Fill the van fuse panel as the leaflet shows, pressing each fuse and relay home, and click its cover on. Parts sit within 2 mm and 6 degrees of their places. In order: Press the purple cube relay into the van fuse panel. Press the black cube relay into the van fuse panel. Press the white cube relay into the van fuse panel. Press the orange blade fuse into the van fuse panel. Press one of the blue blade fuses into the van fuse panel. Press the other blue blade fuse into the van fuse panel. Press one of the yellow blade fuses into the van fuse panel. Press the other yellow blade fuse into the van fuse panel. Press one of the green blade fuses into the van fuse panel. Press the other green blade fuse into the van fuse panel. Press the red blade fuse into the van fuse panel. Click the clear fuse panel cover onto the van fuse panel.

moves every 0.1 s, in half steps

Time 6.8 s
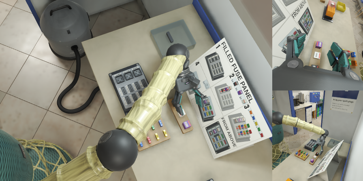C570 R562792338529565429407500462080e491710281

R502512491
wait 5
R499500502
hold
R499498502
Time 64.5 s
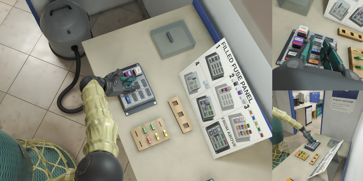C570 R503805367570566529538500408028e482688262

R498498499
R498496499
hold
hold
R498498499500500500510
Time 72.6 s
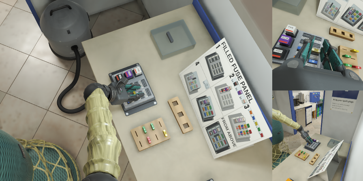C570 R507800356568568528538499408028e482684249

hold
R500506497501500498500
R498512496
R500518497
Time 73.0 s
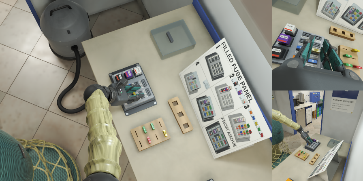C570 R507802355569567528538500408028e483685249

R500520500
R502514501
hold
hold
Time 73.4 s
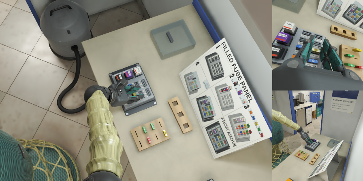C570 R507803356569567528539500408028e484686250

R503512500
R503522500
R507530501
R509534502
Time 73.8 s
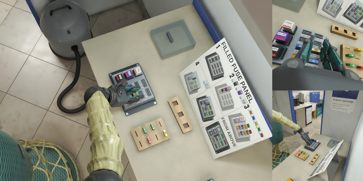C570 R507805356569566529539500408028e485687251

R509530502
hold
hold
R506516500
R501502498
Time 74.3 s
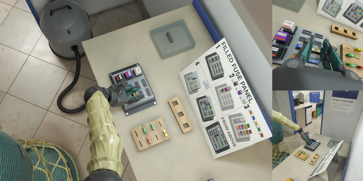C570 R507805356569566529539500408028e485687251

R501500498
hold
hold
R501498498498500499510
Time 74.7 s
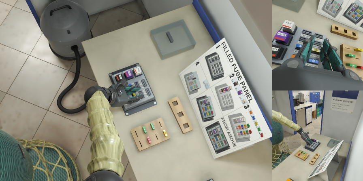C570 R507805356569567529539500408028e485687250

R501498498498500499508
hold
hold
hold
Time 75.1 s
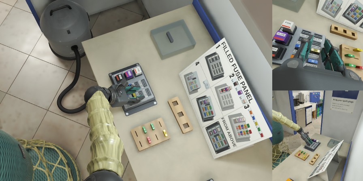C570 R507805355569567528539499408036e484687250

hold
R497478500
R501456496e479472479
R517452477
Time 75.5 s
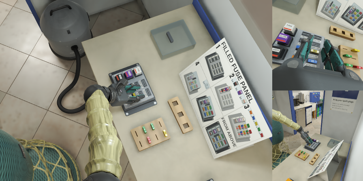C570 R507800355569567528539499408036e482684248

R535466456
R556482438
R566494423
R570498415
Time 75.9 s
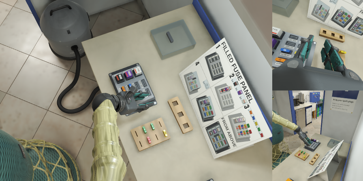C570 R518795342569567528539499408036e483683231

R570500412501500498500
R571500414e505516405
R570504415
R560514427
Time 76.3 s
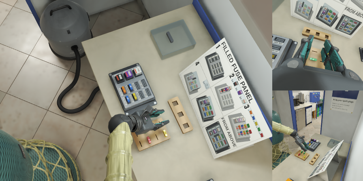C570 R533796324569566529539500408036e485687210

R547530443
R529536467
R510532488
R500516500
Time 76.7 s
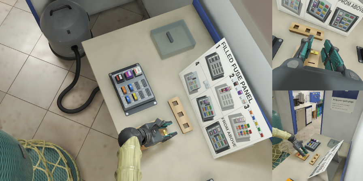C570 R540803315569566529539500408036e489693202

hold
hold
hold
R499514502
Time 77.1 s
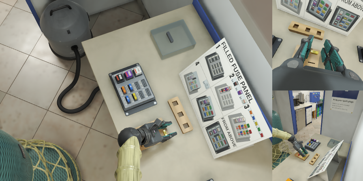C570 R540803315569566528538499408036e489693203

R499524502
R500530500
R500526500
R497516500
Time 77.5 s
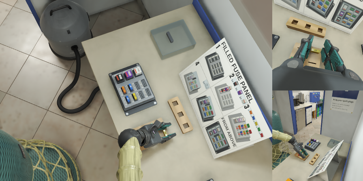C570 R540809315569566528539499408036e492697204

hold
hold
R500500500501500498464
R500500500
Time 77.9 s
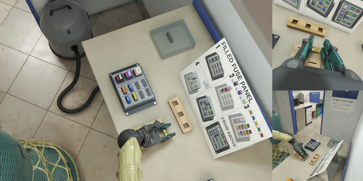C570 R540809315570566529539500408029e493697204

hold
hold
hold
hold
R500478500
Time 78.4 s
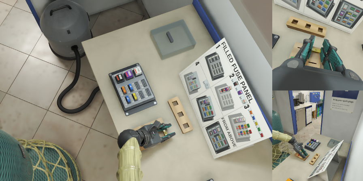C570 R540809315570566529539500408028e493698204

R499456502
R493440508
R489438519
R478450544e470456541
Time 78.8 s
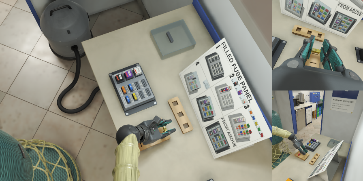C570 R539797318570566529538500408028e487691203

R464464567e480460570
R454480584e491472587
R450492589e496482594
R450500589e496490597
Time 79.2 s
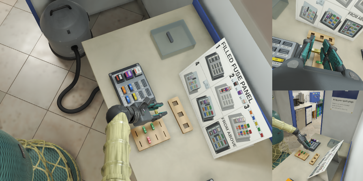C570 R529793336570566528538499408028e484684220

R452500590500500500500e496492594
R450500589e491494593
R450500589
R451500587
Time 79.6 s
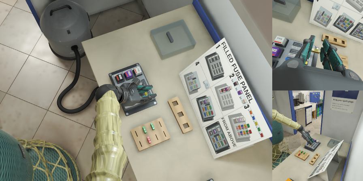C570 R518793355570566528538499407028e482682241

R451504587
R457516574
R469528555
R484532528
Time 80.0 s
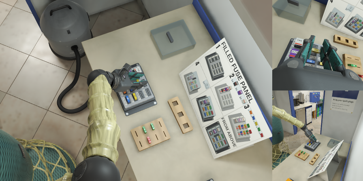C570 R510798370570566528538499407028e480685258

R495526509
R500514500
R499506502
R499500502
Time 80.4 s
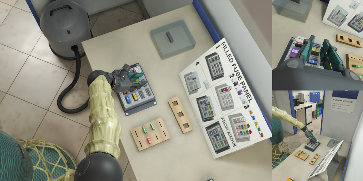C570 R510800370570566528538499408028e481687261

hold
R500498497
hold
R501500498
R501500498
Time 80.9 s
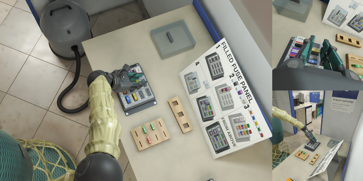C570 R510800370570566529538499408028e481687261

hold
hold
hold
R497504500
R497510500499500502500
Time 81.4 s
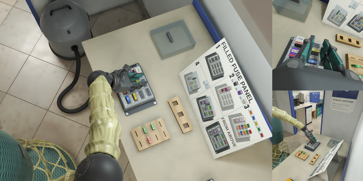C570 R510801370570566528538499408028e482687261

R499518502
R502520501
R500514500
hold
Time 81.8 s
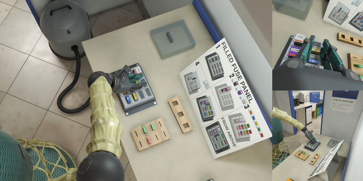C570 R510803370569566528538499408028e483688262

hold
hold
R500512500
R503522500
R504530501
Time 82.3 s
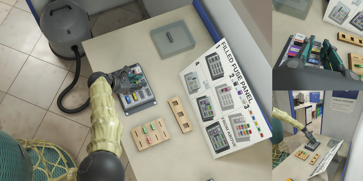C570 R510804370570566528538499408028e483689263

R507534501
R507528501
hold
hold
R503514500
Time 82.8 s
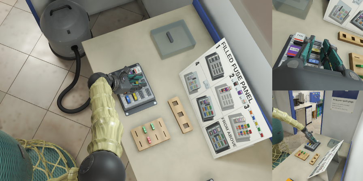C570 R510805370570566529538500408028e484690263

R500500500e490492502
R498498499
R498498499498500499500
hold
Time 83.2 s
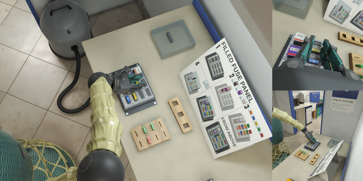C570 R510805370570566529538499408028e482689263

hold
R498498499500500500510
R498498499498500499508
hold
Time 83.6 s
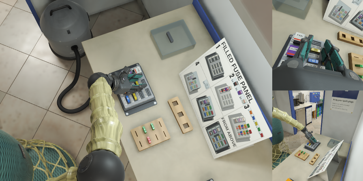C570 R510805370570566528538499408036e482689263

hold
hold
hold
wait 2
R499500502
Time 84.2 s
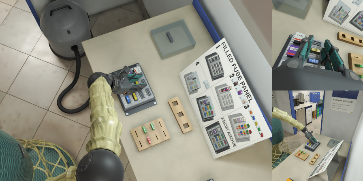C570 R510805370570566528538498408036e482688263

R500500503
hold
R499500502
hold
hold
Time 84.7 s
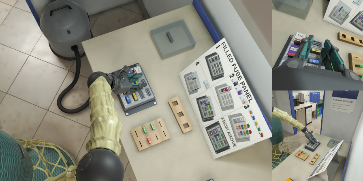C570 R510805370570566528538498408036e482688264

R500476500
R501456496
R508452472
R519466448
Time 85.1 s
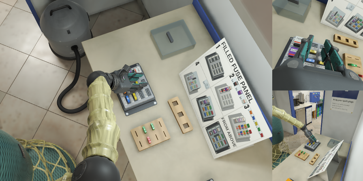C570 R511797366570566528538498408036e480685258

R530482423500500503500
R533494407
R536498399
R538500398e508498399
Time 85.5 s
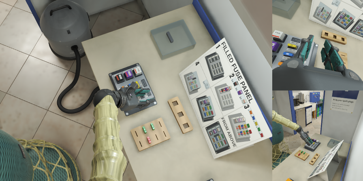C570 R518795346569566528539499408036e483683238

R539502396e505500396
R536502399
R530516413
R523532433
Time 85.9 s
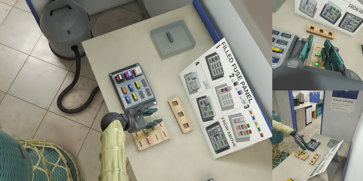C570 R525798326569567529539499408036e484685216

R514536465
R505532488
R500518500
hold
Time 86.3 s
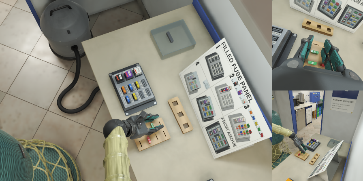C570 R527803323569567528539499408036e488689213

hold
R500498500
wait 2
R499510502502500501500
R499522502
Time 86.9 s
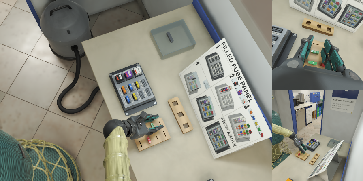C570 R527805323569567528538500408036e488690213

R500528500
R500524500499500502500
R497514500
hold
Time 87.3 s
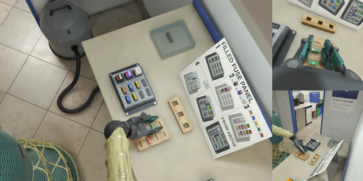C570 R527809323568567528538499408036e491692215

hold
R500498500500500500464
hold
hold
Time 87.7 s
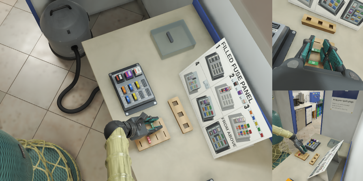C570 R527809323568568528538499408028e491692215

hold
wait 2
R500478500
R499456502
R496442507
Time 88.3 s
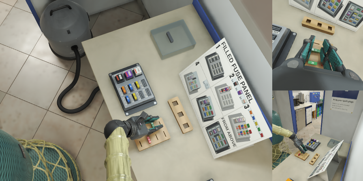C570 R527805323568568528538500408028e488690213

R494440519e466462503
R486450544e470462535
R475464569
R470480587
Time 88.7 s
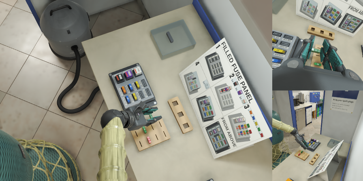C570 R524794331568568528538500408028e482682219

R469494592
R469502592
R468504589
R473516574
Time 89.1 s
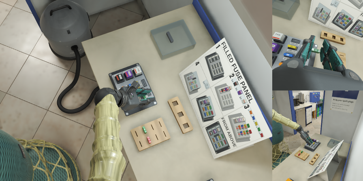C570 R517793351568568528538499408028e481681240

R480528557
R488532532500500500500
R495526512
R499514502
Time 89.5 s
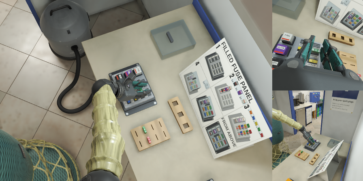C570 R514799359568568527538499407028e483685250

hold
hold
hold
R500498497
R500500497
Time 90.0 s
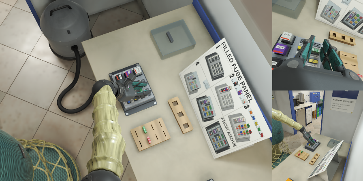C570 R514800359568568527538499408028e483685250

R500504497
R501510498
R501518498
R500520500
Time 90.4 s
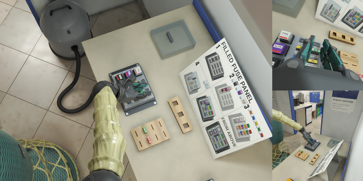C570 R515802359568568528538499408028e484686251

R500514500
R501510498
R501506498498500499500
hold
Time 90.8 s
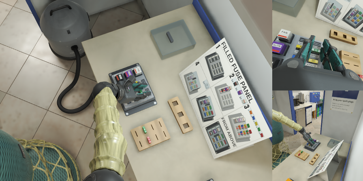C570 R515803359569567528538499408028e485687251

hold
R503514500
R503522500e504508511
R506530500e507512514
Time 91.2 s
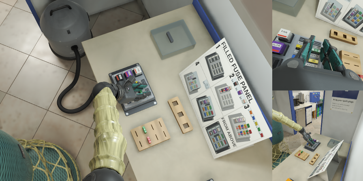C570 R515804359569567528538499408028e485687252

R510534501e512518513
R510530501e512516510
R510530501499500502500e509514511
hold
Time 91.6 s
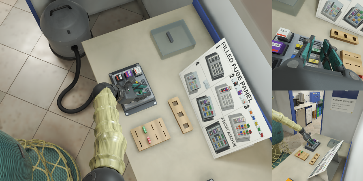C570 R515805359569567528539499408028e485688253

hold
R504514498
R501502498
R500498497
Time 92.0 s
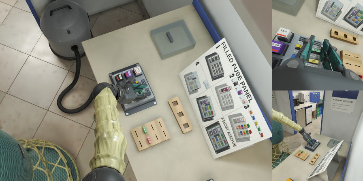C570 R515805359569567528539499408028e485687252

hold
hold
R500498497500500500510
R500498497500500500508
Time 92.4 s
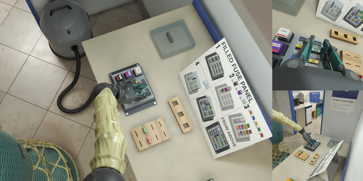C570 R515805359569567529539500408029e485687252

hold
hold
hold
R499500502
R499500502
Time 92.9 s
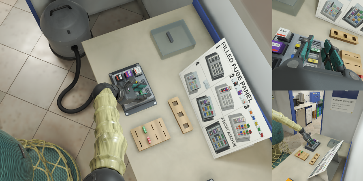C570 R515805358569567528539499408036e485687252

hold
R500500500
R500488500
R500466500
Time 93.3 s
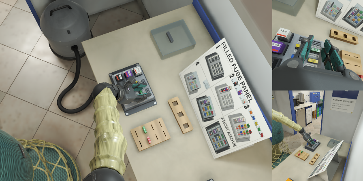C570 R515804359569567528539499408036e484687251

R500454484
R502458457
R506474429
R510488406
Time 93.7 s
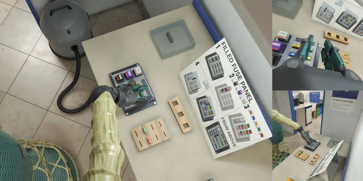C570 R515796353569567528539499408036e482682240

R510498393
R509500389e493496394
R508508396498500499500
R508524414
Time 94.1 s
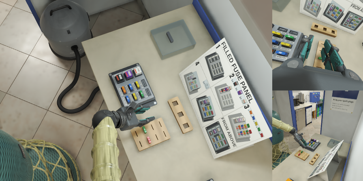C570 R517796327569567529539500408036e481682217

R507536443
R504538474
R500526494
R497510500
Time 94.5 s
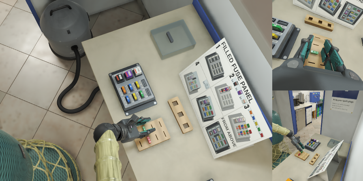C570 R518802319569567529539499408036e485686211

hold
hold
hold
R500512503500502500500
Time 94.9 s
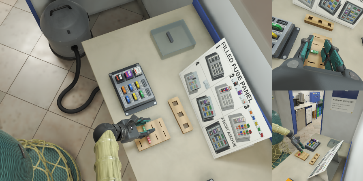C570 R518803319569567528539499408036e485686211

R499524502
R502530501502502501500
R502526501
R500516500
